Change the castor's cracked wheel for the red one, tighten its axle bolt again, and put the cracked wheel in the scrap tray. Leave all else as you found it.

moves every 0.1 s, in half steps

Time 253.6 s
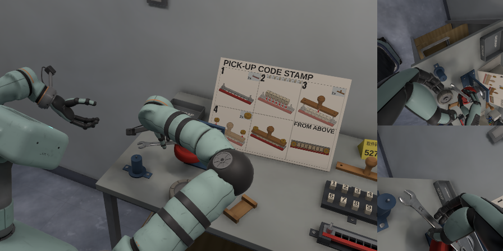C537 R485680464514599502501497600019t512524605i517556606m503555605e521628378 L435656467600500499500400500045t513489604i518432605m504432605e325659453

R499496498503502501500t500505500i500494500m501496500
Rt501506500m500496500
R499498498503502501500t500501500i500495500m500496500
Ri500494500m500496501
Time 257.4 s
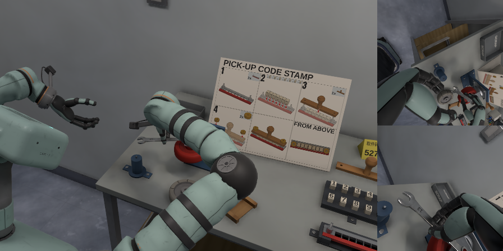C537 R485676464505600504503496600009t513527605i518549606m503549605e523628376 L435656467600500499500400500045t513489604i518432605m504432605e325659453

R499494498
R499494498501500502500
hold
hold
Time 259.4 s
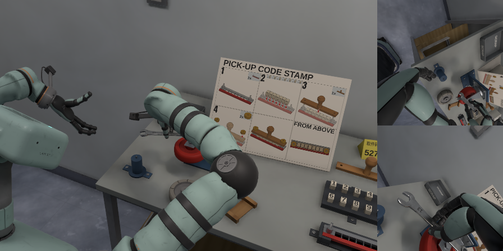C537 R489669461503600503517497598009t513527605i518549606m503549605e523624372 L435656467600500499500400500081t513520597i518399596m504396595e325659453

R555490460501556502500 L503498498491492501500t500508495
R557490459500558500500 L507498500481486501500i500497498
R557492459498558501500 L514502503463474503500
R555492460498558501500 L518504505450464505500
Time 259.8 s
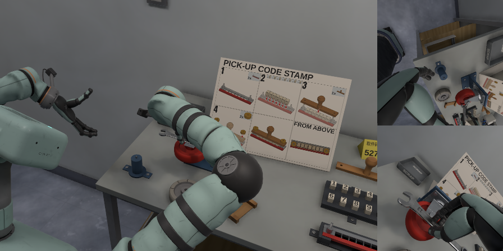C537 R502668453502600502557497582009t513527605i518549606m503549605e523619366 L437657468599502511500401516081t513528592i518393593m504393594e327657453

R555492460498558501500 L521504505443456505500
R557492459498558501500 L523504501437452507500
R557494459500558500500 L522504497435450508500
R555496460500558500500 L521504495438448508500
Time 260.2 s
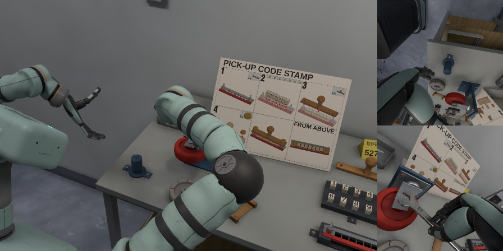C537 R514667445501600501586498550009t513527605i518549606m503549605e522615362 L441659470589518541490419558081t513528592i518393592m504393594e333653456

R552500462498558501500 L522504493438448508500
R550506464498558501500 L523504487438446508500
R550518464499556498500e500504510 L522504485439446510500e538464506
R551530461501556497500 L522502483439446510500
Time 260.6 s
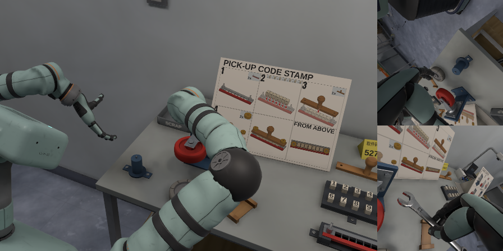C537 R526669437500600501600500509009t513527605i518549606m503549605e521614362 L446662468566548558465451580081t513528592i518393592m504393594e341645457

R551546461501558494500 L523502477442444510500
R549560465500556490500 L524500474443442509500
R545572467500556490500 L524498472445440508500
R541578467500554490500 L526498470446440510500
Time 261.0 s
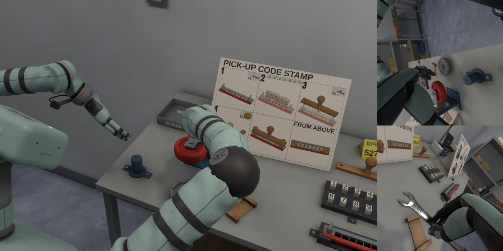C537 R537683429506600500594495466009t513527605i518549606m503549605e520616366 L450663463537577553433482572081t513528592i518393592m504393594e349638456

R531578474500542493500e480514552 L526496468446438510500
R520572484499530496500e468506556 L528494466448436509500e540460487
R509554489501516497500e476508543 L529492464451436506500e540458485
R501536494e490512528 L530490463453436505500e541462482
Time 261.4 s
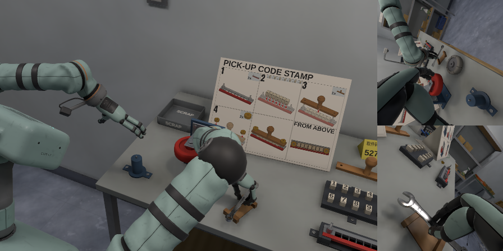C537 R543699426509600498583491445009t513527605i518549606m503549605e516618375 L456664456510595529406499535081t513528592i518393592m504393594e358628454

R498526497e496514519 L531490464457438505500e539466483
R499518498 L527490469463444503500e535472484
R497508499 L519492478472460502500e523480487
R497500499 L512494485484476501500
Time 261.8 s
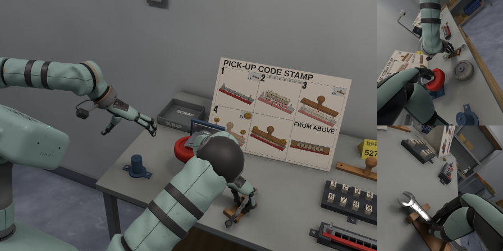C537 R543704425509600499583491445009t513527605i518549606m503549605e515619378 L462662449500600503400500495081t513528592i518393592m504393594e365621449

L504496492493488500500
hold
hold
hold
hold
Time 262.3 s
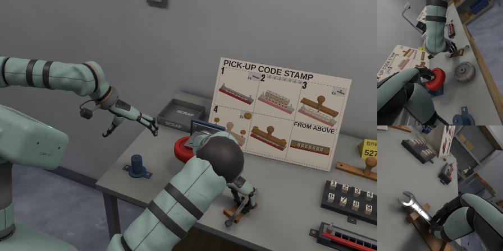C537 R542704425509600499583491445010t513527605i518549606m503550605e515619378 L463662448500600500400500490081t513528592i518393592m504393594e366620449

Rt501505499i500497499m500498500
Rt500501500i500499500m500499500
Rt500499500i500501500m500501500
Rt500498500i500502500m500502500
Rt500498500i500502500m500503500
Rt500497500i500503500m500503500
Rt500494499i500508499m500506499
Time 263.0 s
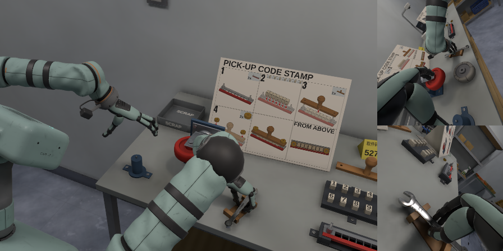C537 R542704425509600499583491445016t513524605i518552606m503553606e515619378 L463662448500600500400500490081t513528592i518393592m504393594e366620449

Rt500496499i500506499
Rt500498500m500504500
hold
hold
hold
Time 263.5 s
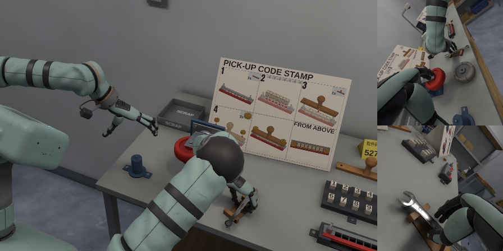C537 R542704425509600499583491445025t512521605i518558605m503558605e515619378 L463662448500600500400500490081t513528592i518393592m504393594e366620449

R499488498
R499474498
R496456498
R495442496e502486482
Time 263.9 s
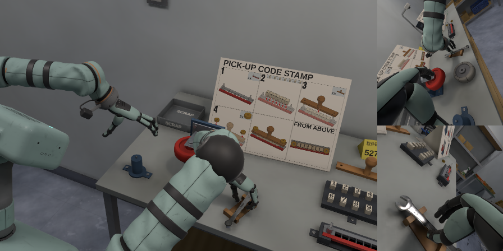C537 R542699426509600499583491445025t513521605i518558605m503558605e515617376 L463662448500600500400500490081t513528592i518393592m504393594e366620449

R492440488500490500500e519492463
R490446478498472501500e534498440
R487450470498456504500e551512422 L507500493
R482452466498446504500e559528409 L523502487499504503500
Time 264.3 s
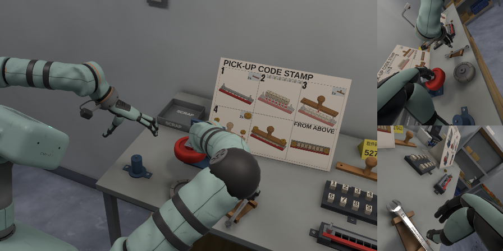C537 R540687422508600500592492462025t513521605i518558605m503558605e522616362 L464663447500600500400500490081t513528592i518393592m504393594e367620449

R481454462498442504500e557542406 L546506479501510504500
R482454459498440504500e544542408 L571514469502514506500
R480454460498440504500e530538409 L585516464500516507500
R479454461496440505500e525544415 L590516461500516507500
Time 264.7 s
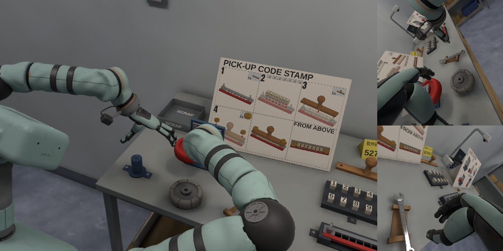C537 R536677413505600502600494507025t513521605i518558605m503558605e532624339 L478666442494600500400494500081t513528592i518393592m504393594e384623446

R479454461495440503500 L586524463502516506500
R479452459498442504500 L581536467501514504500
R479452461496442505500 L566552477499510503500
R478454464496444505500 L548568489
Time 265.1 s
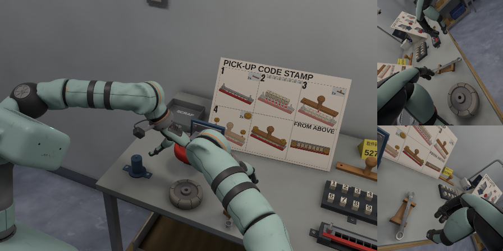C537 R533668405502600501587497550025t513521605i518558605m503558605e535634322 L496674435489599500401489510081t513528592i518393592m504393594e405632440

R478462471498452504500 L530578499
R484474480497466502500 L516576502e520542501
R490482490498480501500 L507564503e513532501
R494490495 L500546500
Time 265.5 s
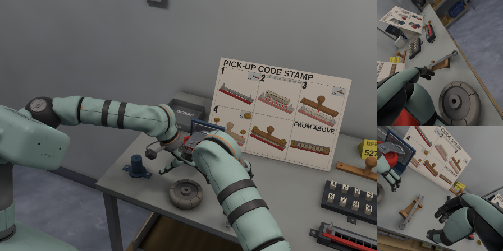C537 R530662400501600501570499572025t513521605i518558605m503558605e535639314 L501691435489599500401489511081t513528592i518393592m504393594e410640439

L497528499502500499500
L497510499
hold
hold
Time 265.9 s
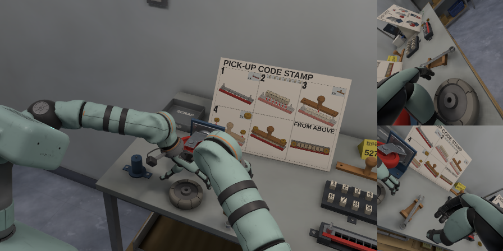C537 R530662400500600501570500572025t513521605i518558605m503558605e535639314 L502695435489599501401489511081t513528592i518393592m504393594e410642440

hold
hold
hold
R494496499 L494496499
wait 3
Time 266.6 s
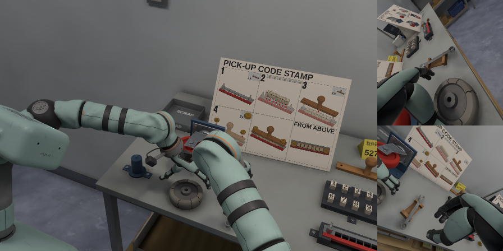C537 R529662400500600500570500572025t513521605i518558605m503558605e535639314 L501695435489599501401489511081t513528592i518393592m504393594e410642440

L497510499
L497524499
L497530499
L499530498
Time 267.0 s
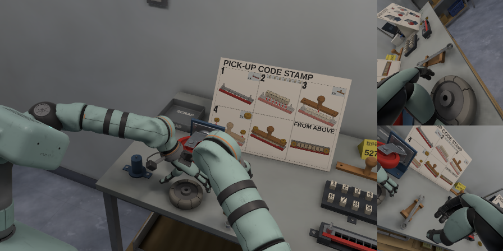C537 R529662400500600501570500572025t513521605i518558605m503558605e535639314 L501699436489599501401489511081t513528592i518393592m504393594e410645441

L498528497
L496524498
L496512498
hold
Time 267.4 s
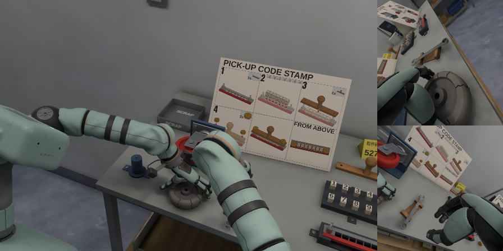C537 R529662400500600501570500572025t513521605i518558605m503558605e535639314 L502705435489599501401489511081t513528592i518393592m504393594e411648441

hold
hold
Lt500495504i500505504m500505504
hold
Li500505504m500506504
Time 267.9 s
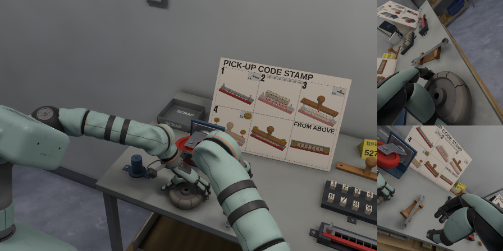C537 R529662400500600501570500572025t513521605i518558605m503558605e535639314 L501705435489599501401489511081t513524595i518397596m504397597e410648441

Li500505504m500506504
Lt500498501i500505504m500505504
Lt500498501m500505503
Lt500497502i500501500m500506503
